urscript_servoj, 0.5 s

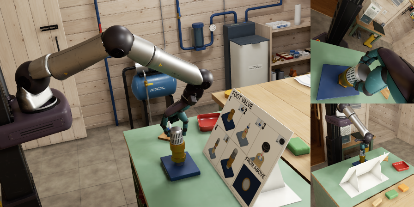R joints 39 73 35 64 -21 87 -150, 487 -150 162, 0 0 -100, -80 59 0, 42, tips 15 17 124, 24 74 125, 5 74 125, -10 43 56, -22 42 51. Torso joints 898. Camera -14 -1262 805, 33 86 -39, 91 -40 -12
servoj([0.6764, 1.2678, 0.6150, 1.1247, -0.3648, 1.5204, -2.6180])
rq_move(144)
set_thumb([0.015, 0.017, 0.124])
set_index([0.024, 0.074, 0.125])
set_middle([0.005, 0.074, 0.125])
set_ring([-0.010, 0.043, 0.056])
set_little([-0.022, 0.042, 0.051])
set_torso([0.898])

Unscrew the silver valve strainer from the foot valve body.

servoj([0.7650, 1.2400, 0.6132, 1.1943, -0.2145, 1.3696, -2.3848])
rq_move(93)
set_thumb([0.015, 0.009, 0.124])
set_index([0.023, 0.085, 0.125])
set_middle([0.005, 0.085, 0.125])
set_ring([-0.009, 0.040, 0.059])
set_little([-0.021, 0.039, 0.054])
